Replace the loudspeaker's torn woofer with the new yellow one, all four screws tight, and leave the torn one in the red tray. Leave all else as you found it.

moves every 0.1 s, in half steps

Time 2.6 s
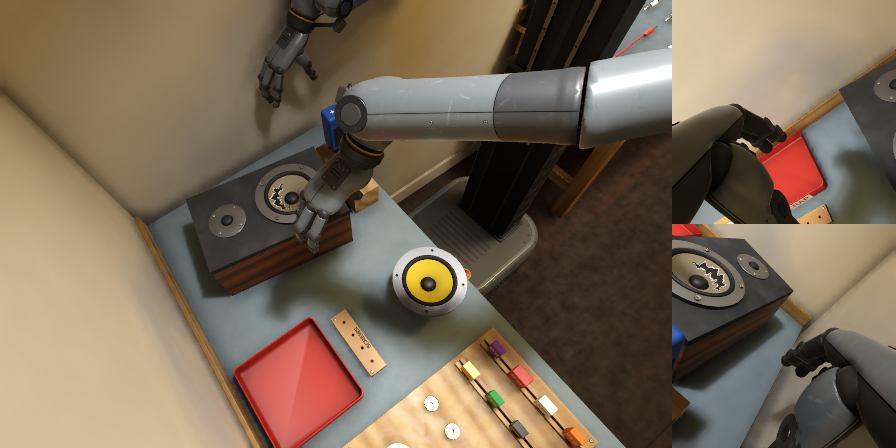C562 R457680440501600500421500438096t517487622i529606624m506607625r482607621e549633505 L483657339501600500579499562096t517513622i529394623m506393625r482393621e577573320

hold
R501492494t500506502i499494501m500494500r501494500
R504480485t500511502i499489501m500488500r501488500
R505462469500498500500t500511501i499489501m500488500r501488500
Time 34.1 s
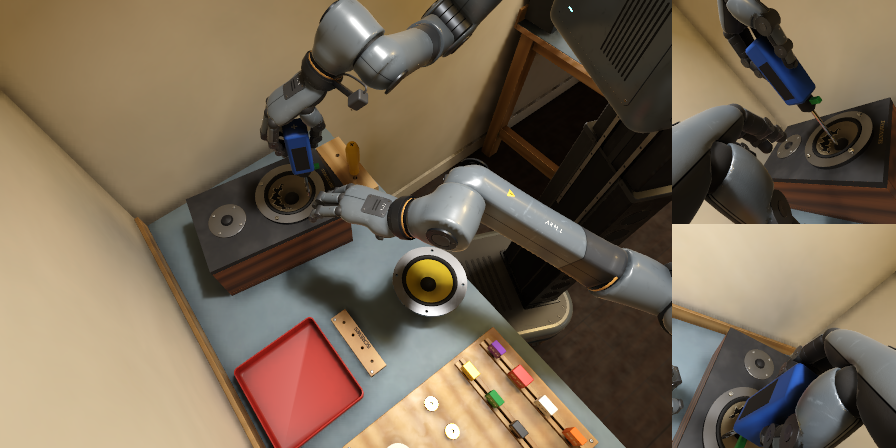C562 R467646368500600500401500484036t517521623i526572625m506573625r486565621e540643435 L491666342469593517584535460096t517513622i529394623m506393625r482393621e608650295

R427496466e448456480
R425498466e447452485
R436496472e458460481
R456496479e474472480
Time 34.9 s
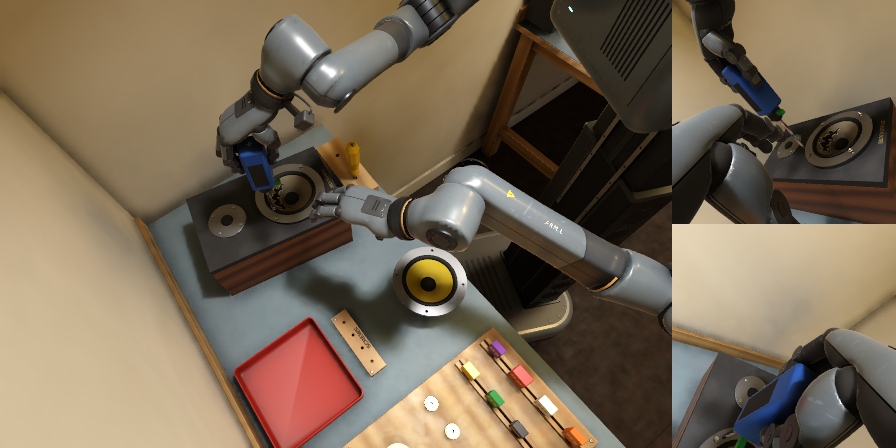C562 R451646360500600500401500483036t517521623i526572625m506573625r486565621e528632429 L491666342469593517584535460096t517513622i529394623m506393625r482393621e608650295

R500504500t505531491m500488496
R502510498
R504516497
R504518497
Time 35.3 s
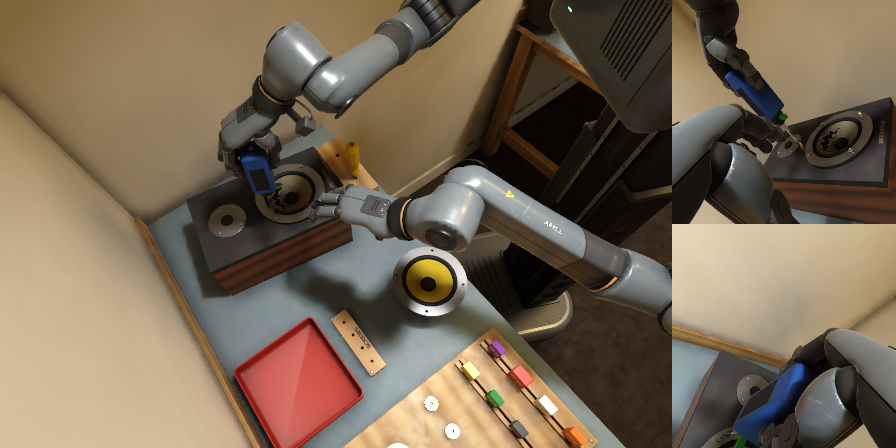C562 R451649360500600500401500483036t518520623i526572625m506573624r486565621e529632429 L491666342469594517584535460096t517513622i529394623m506393625r482393621e608650295

R502520500
R500518500
R500514500
R502512502
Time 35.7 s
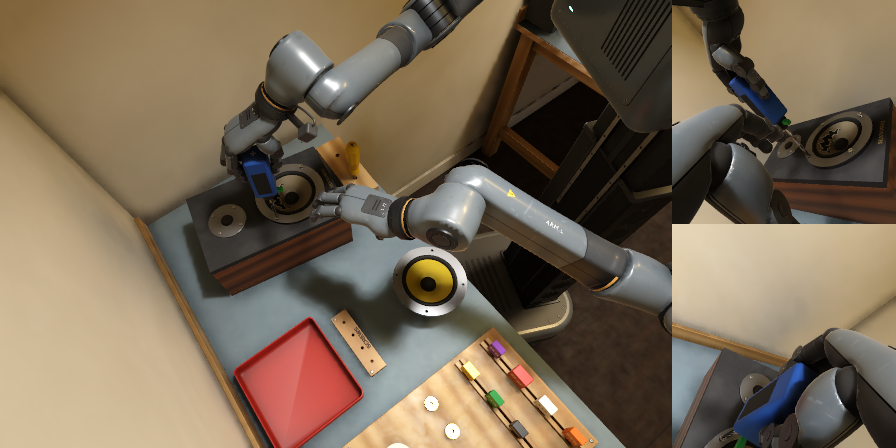C562 R451651360499600500401499483036t518520623i526572625m506573624r486565621e530633430 L491666342469593517584535460096t517513622i529394623m506393625r482393621e608650295

R500512502
hold
hold
hold
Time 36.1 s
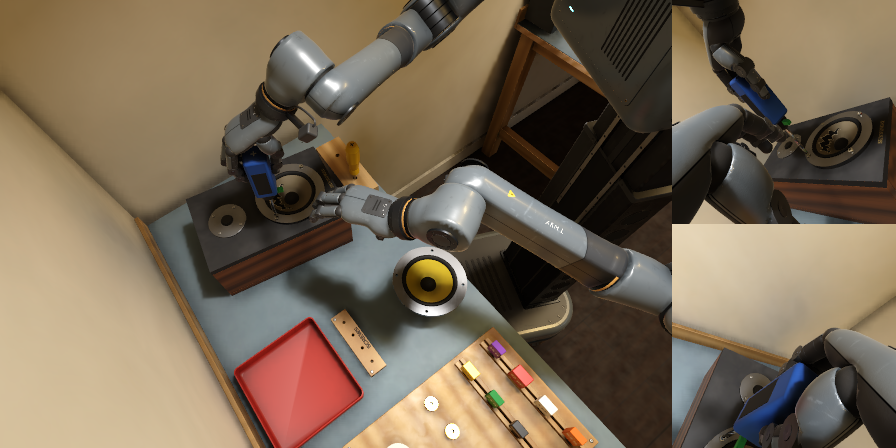C562 R451652360499600500401499483036t518520623i526572625m506573624r486565621e530634430 L491666342469593517584535460096t517513622i529394623m506393625r482393621e608650295

hold
hold
hold
hold
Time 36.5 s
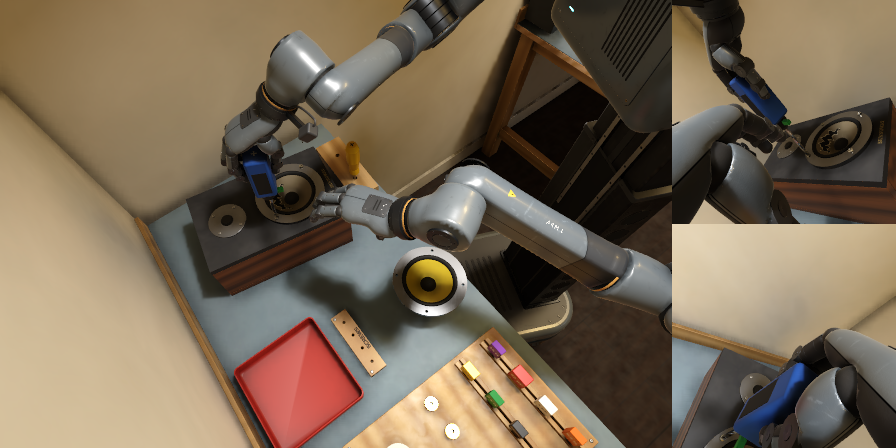C562 R451652360499600500401499483036t518520623i526572625m506573624r486565621e530634430 L491666342469593517584536460096t517513622i529394623m506393625r482393621e608650295

hold
hold
hold
hold
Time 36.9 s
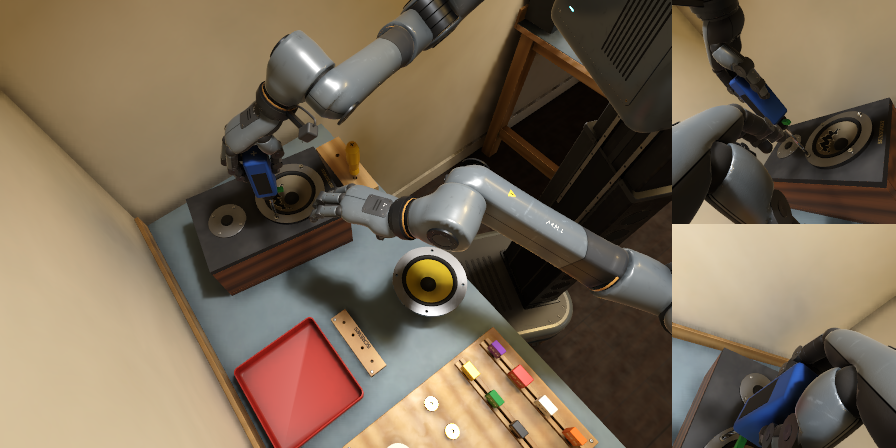C562 R451651360499600500401499483036t518520623i526572625m506573624r486565621e530633430 L491666342469593517584536460096t517513622i529394623m506393625r482393621e608650295

hold
hold
hold
Rt503531490
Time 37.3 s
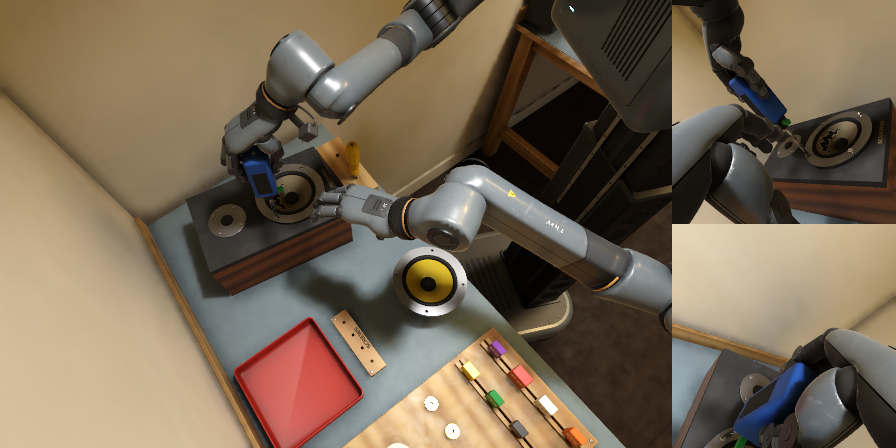C562 R451651360499600500401499483036t518520623i526572625m506573624r486565621e530633430 L491666342469593517584536460096t517513622i529394623m506393625r482393621e608650295

hold
hold
hold
hold
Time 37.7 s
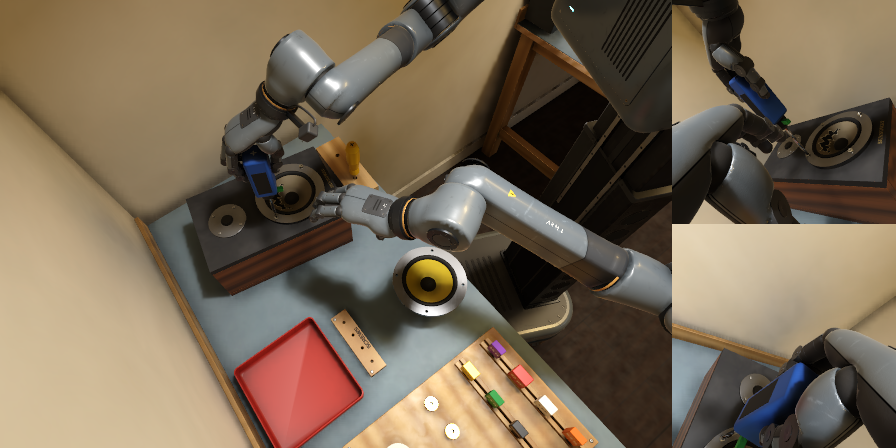C562 R451651360499600500401499483036t517520623i526572625m506573624r486565621e530633430 L491666342469593517584536460096t517513622i529394623m506393625r482393621e608650295

hold
hold
hold
R498512502
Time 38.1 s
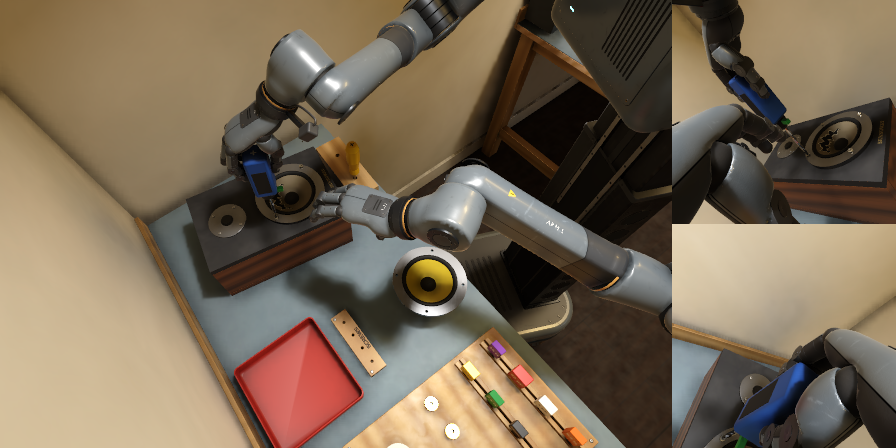C562 R451651360499600500401499483036t517520623i526572625m506573624r486565621e530633430 L491666342469593517584536460096t517513622i529394623m506393625r482393621e608650295

R498504502
R498494502
R497482505
R494470513
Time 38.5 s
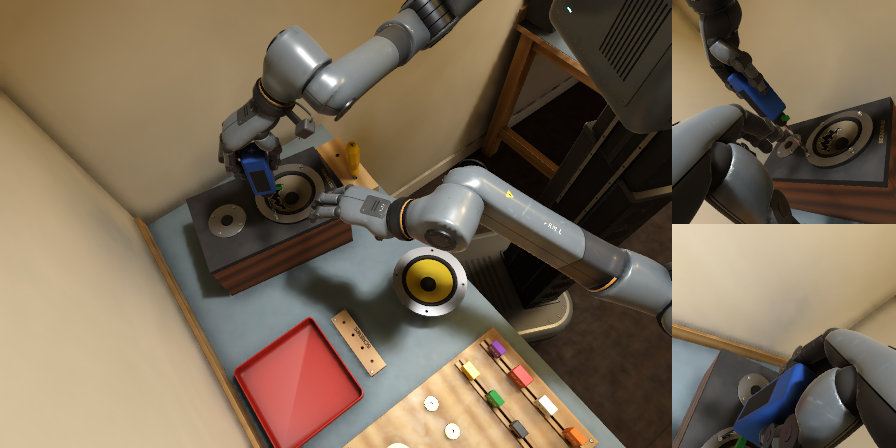C562 R450649361500600500401500483036t517520623i526572625m506573624r486565621e530633429 L491666342469594517585535460096t517513622i529394623m506393625r482393621e608650295

R484472537
R474484561
R468494576
R464498577
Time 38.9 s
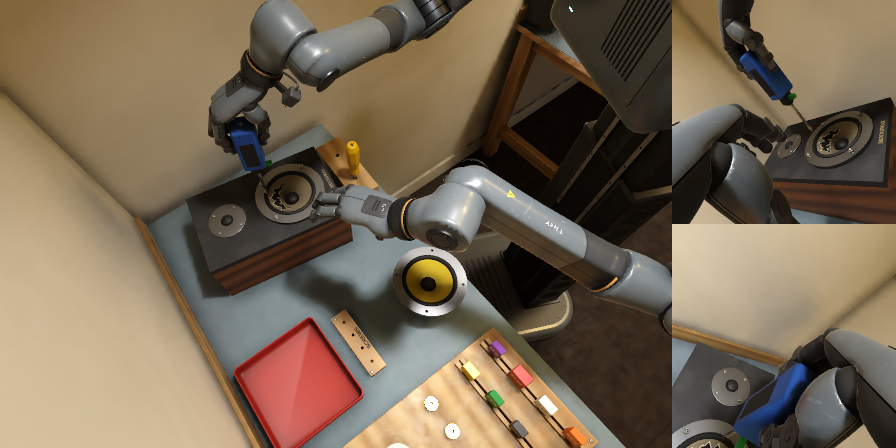C562 R445646374500600500401500483036t517520623i526572625m506573624r486565621e529632435 L491666342469593517584535460096t517513622i529394623m506393625r482393621e608650295

R470500564
R479498546
R490496522
R499496504
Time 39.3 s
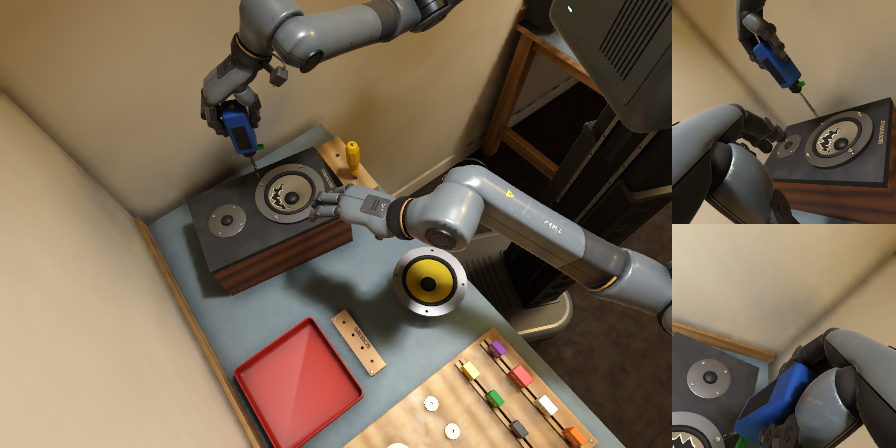C562 R441647382500600500401500483036t517520623i526572625m506573624r486565621e529632441 L491666342469594517584535460096t517513622i529394623m506393625r482393621e608650295

hold
hold
R500504500
R500510500
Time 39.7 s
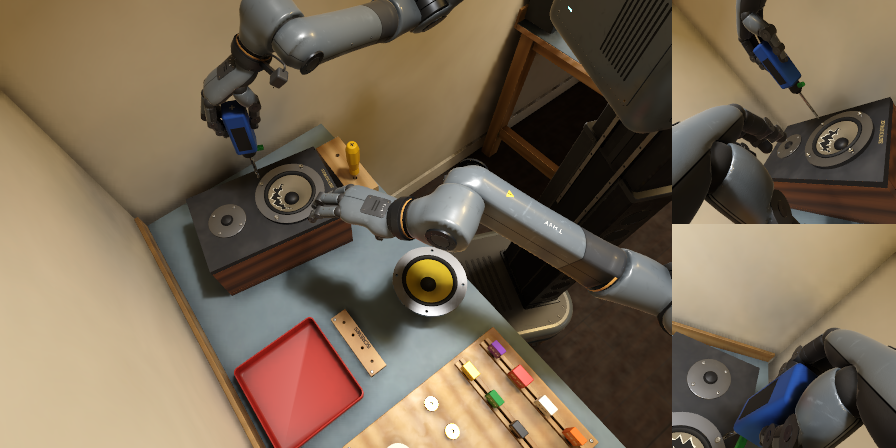C562 R440647382500600500401500483036t517520623i526572625m506573624r486565621e529632440 L491666342469594517584535460096t517513622i529394623m506393625r482393621e608650295

R502516500
R502518498
R502520498e503502506
R500518500
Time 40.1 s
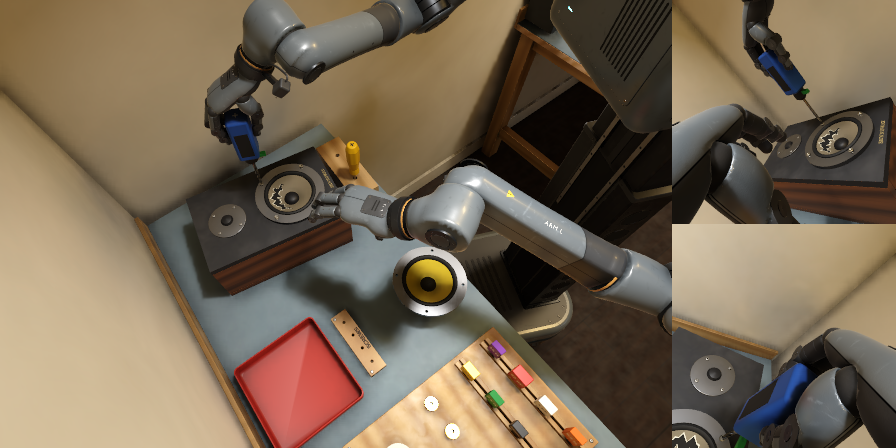C562 R440651382500600500401500483036t517520623i526572625m506573624r486565621e530633441 L491666342469593517584535460096t517513622i529394623m506393625r482393621e608650295

R500514502
R500516502
hold
hold
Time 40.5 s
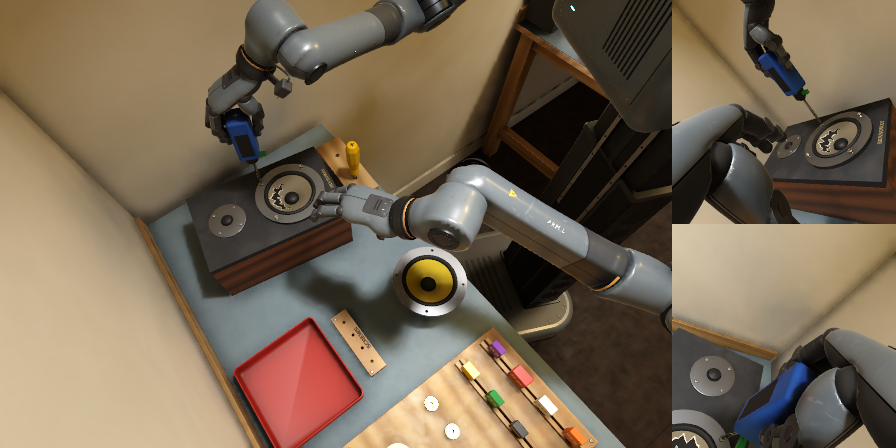C562 R441652382499600500401499483036t517520623i526572625m506573624r486565621e530633441 L492665342469593517584536460096t517513622i529394623m506393625r482393621e608650295

hold
hold
R500516502
hold
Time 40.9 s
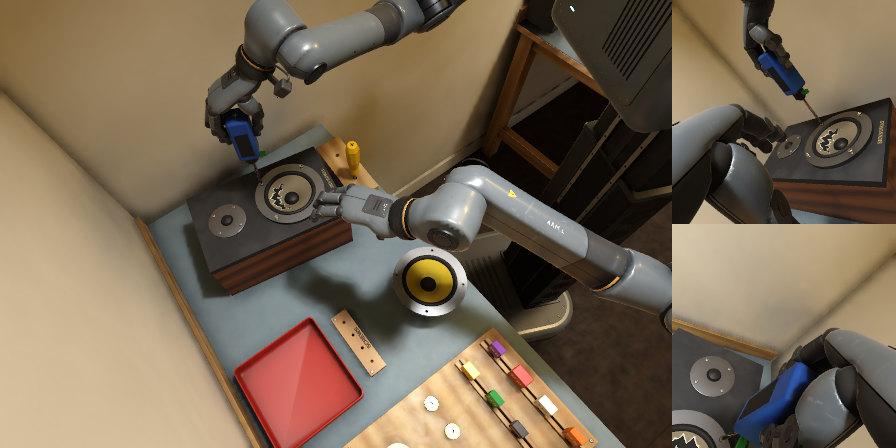C562 R441651382499600500401499483036t517520623i526572625m506573624r486565621e530633441 L492666342469593517584536460096t517513622i529394623m506393625r482393621e608650295

hold
hold
hold
R498518502
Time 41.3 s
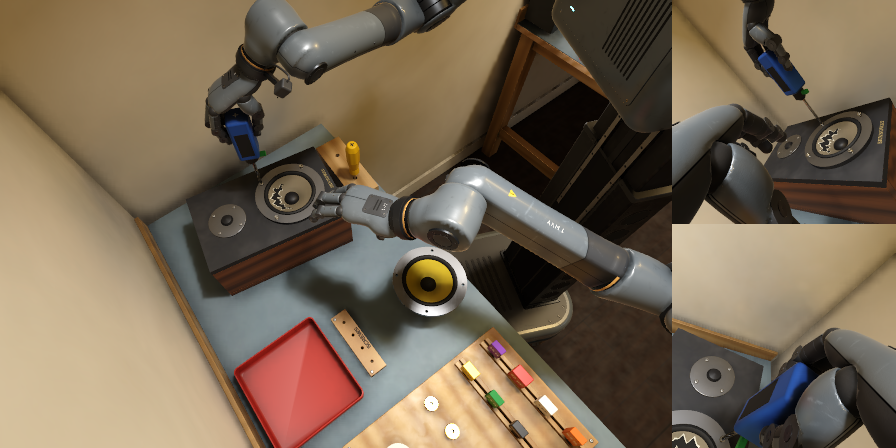C562 R441651382499600500401499483036t517520623i526572624m506573624r486565621e530633441 L492666342469593517584536460096t517513622i529394623m506393625r482393621e608650295

hold
hold
hold
hold
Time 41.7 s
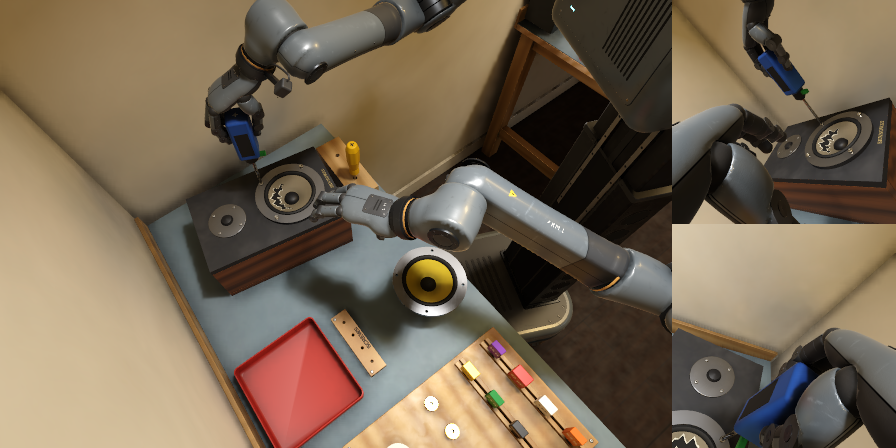C562 R441651382499600500401499483036t517520623i526572624m506573624r486565621e530633441 L492665342469593517584536460096t517513622i529394623m506393625r482393621e608650295

hold
hold
Rt503531491
hold
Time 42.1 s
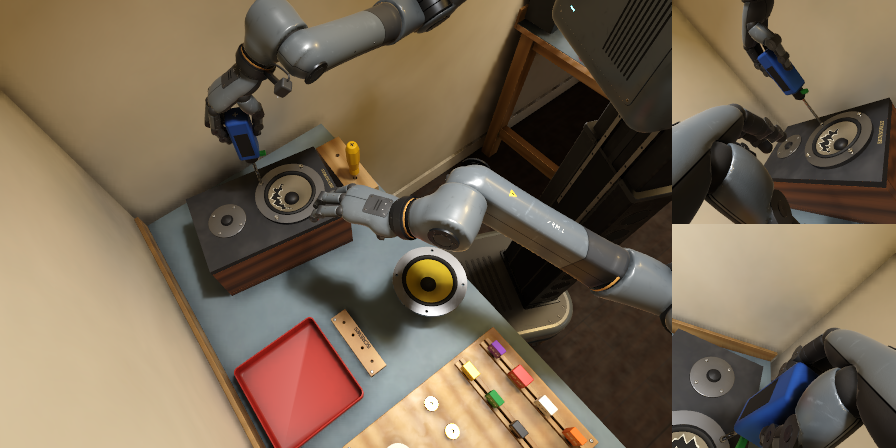C562 R441651382499600500401499483036t517520623i526572624m506573624r486565621e530633441 L492665342469593517584536460096t517513622i529394623m506393625r482393621e608650295

hold
hold
hold
hold
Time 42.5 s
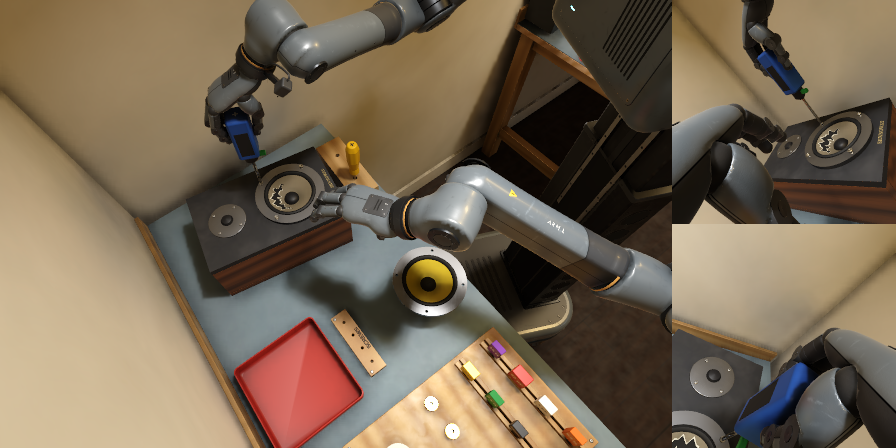C562 R441651382499600500401499483036t517520623i526572624m506573624r486565621e530633441 L492665342469593517584536460096t517513622i529394623m506393625r482393621e608650295

hold
hold
R498516502
R498510502
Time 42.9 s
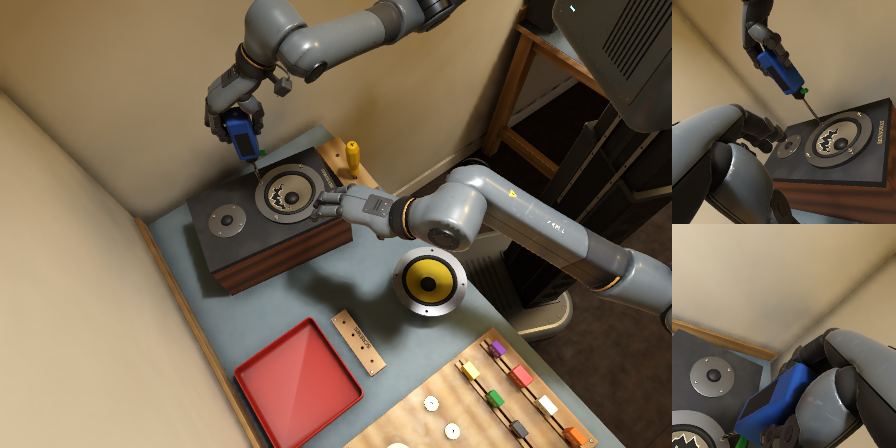C562 R441651382499600500401499483036t517520623i526572624m506573624r486565621e530633441 L492666342469593517584536460096t517513622i529394623m506393625r482393621e608650295

R496498503
R498488502
R500480502
R502474500
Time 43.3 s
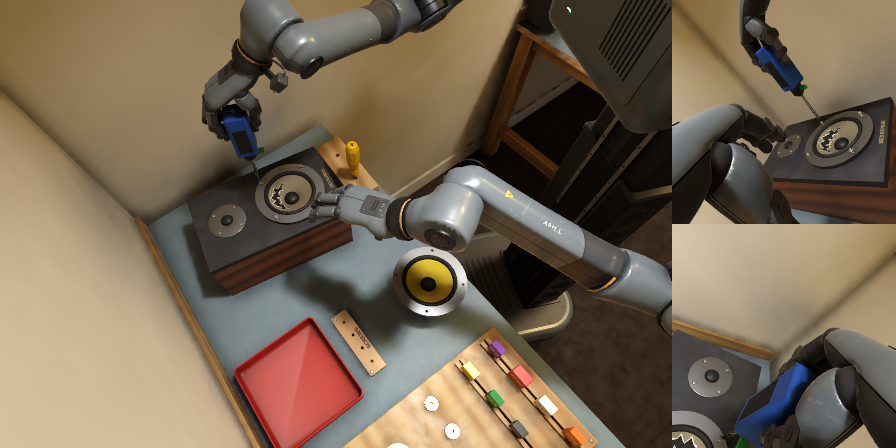C562 R440648382500600500401500483036t517520623i526572624m506573624r486565621e529632441 L491666342469594517585535460096t517513622i529394623m506393625r482393621e608650295

R502482500
R502492500
hold
hold
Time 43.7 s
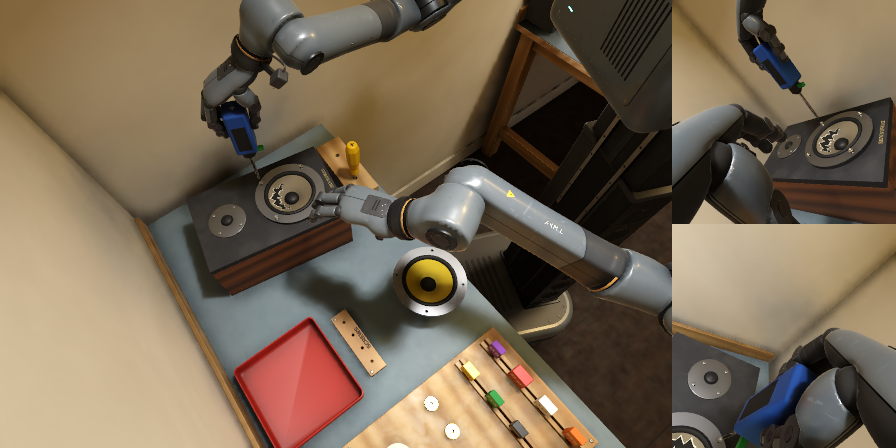C562 R440647382500600500401500483036t517520623i526572624m506573624r486565621e528632441 L491666342469593517584535460096t517513622i529394623m506393625r482393621e608650295

R507494507
R519488517500496500500
R541488536500490500500
R560490553500484500500
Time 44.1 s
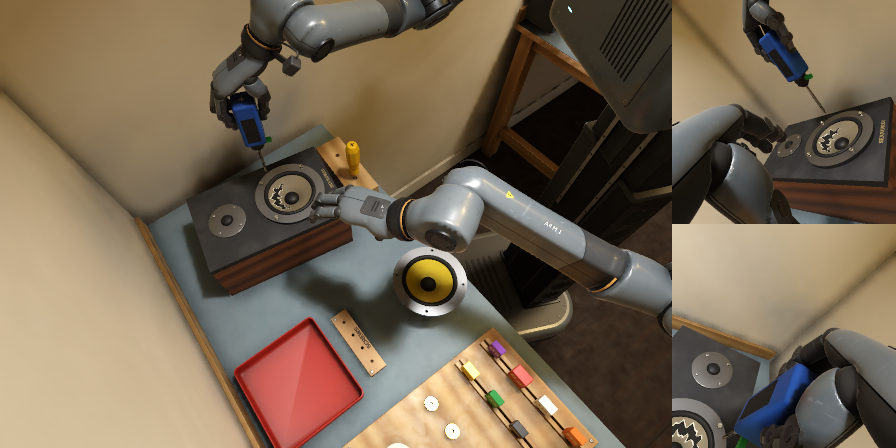C562 R446645387500600500402500478036t517520623i526572624m506573624r486565621e531634445 L491666342469594518585535460096t517513622i529394623m506393625r482393621e608650295

R572494567500482498500
R579496572500480498500
R579502570500480500500
R577510568500480500500
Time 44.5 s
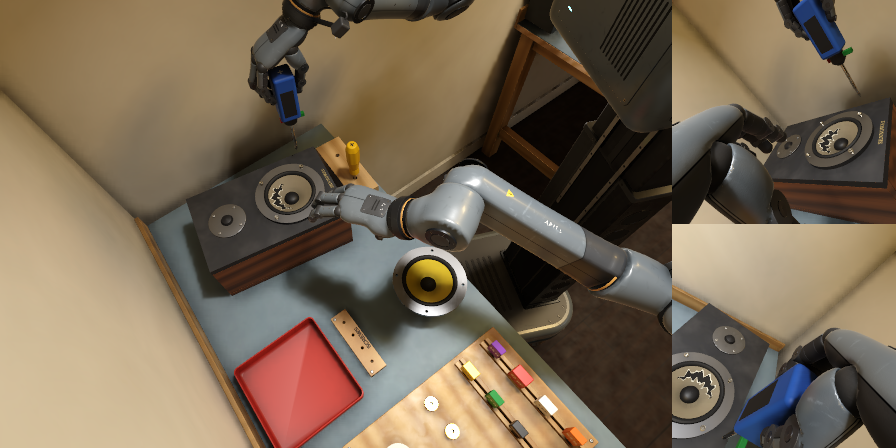C562 R463646402499600500407499464036t516520623i526572624m506573624r486565621e544640460 L491666342469594517584535460096t517513622i529394623m506393625r482393621e608650295

R569528561500482498500
R562550554502484498500
R553568548502486498500
R546576543500488498500t505532491
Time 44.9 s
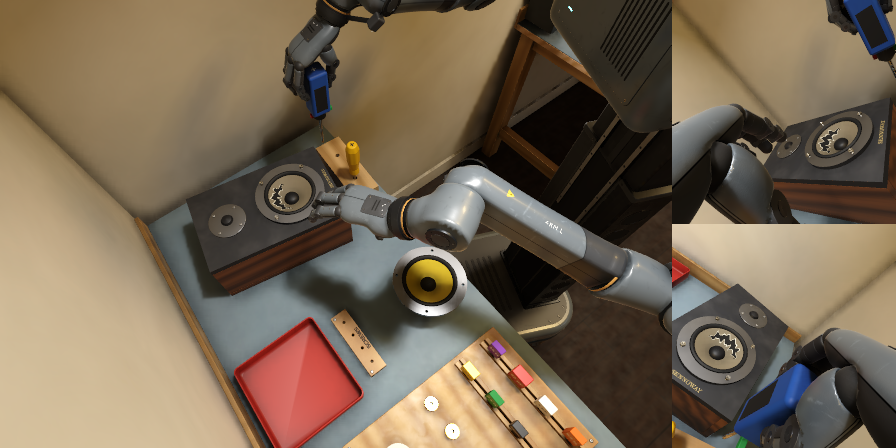C562 R476658414500600500411500454036t516520623i526572624m506573624r486565621e562644471 L491666342469593517584535460096t517513622i529394623m506393625r482393621e608650295

R538574534500490498500
R528560524500492500500
R516542513
R505522505
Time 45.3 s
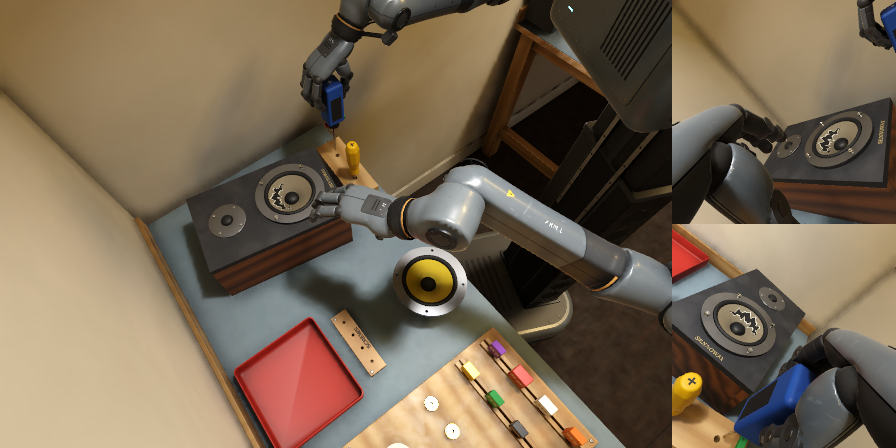C562 R481670419500600500414500450036t517520624i526572624m506573624r486565621e575645475 L491666342469594517584535460096t517513622i529394623m506393625r482393621e608650295

R500508500
hold
hold
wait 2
R502500498
